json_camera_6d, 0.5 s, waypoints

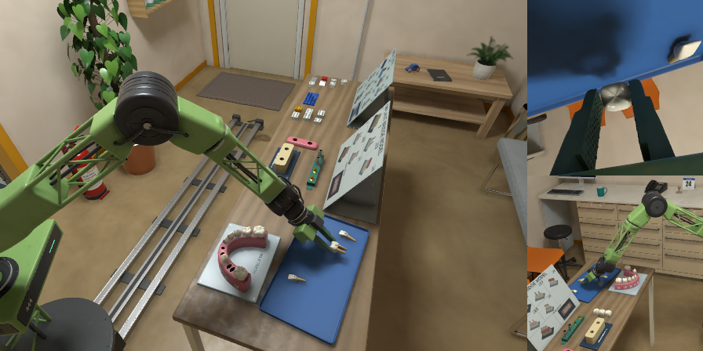R 219 228 1042, 70 67 25, 43 -67 60, 29. Base. Camera 913, 0 -74 -68
{"arm": {"position": [0.219, 0.228, 1.042], "rotation": [-0.573, 0.308, 0.760, 0.435, -0.672, 0.600], "gripper": 0.029}, "base": [0.000, 0.000, 0.000]}

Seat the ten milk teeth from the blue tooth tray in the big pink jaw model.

{"arm": {"position": [0.104, 0.209, 0.980], "rotation": [-0.372, -0.403, 0.836, 0.739, -0.674, 0.004], "gripper": 0.000}, "base": [0.000, 0.000, 0.000]}
